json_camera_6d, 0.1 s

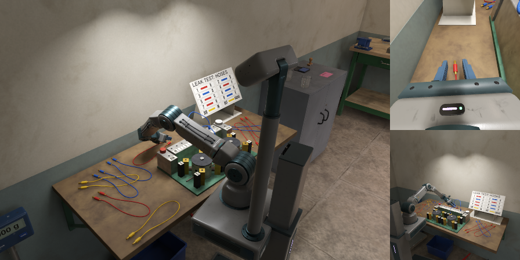R -170 44 1915, 48 11 87, 82 30 -49, 35. Base. Camera 1094, 1 -86 -52
{"arm": {"position": [-0.170, 0.044, 1.915], "rotation": [0.316, -0.947, -0.052, 0.820, 0.301, -0.486], "gripper": 0.035}, "base": [0.000, 0.000, 0.000]}

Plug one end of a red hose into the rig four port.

{"arm": {"position": [-0.170, 0.049, 1.920], "rotation": [0.318, -0.947, -0.052, 0.820, 0.302, -0.486], "gripper": 0.028}, "base": [0.000, 0.000, 0.000]}
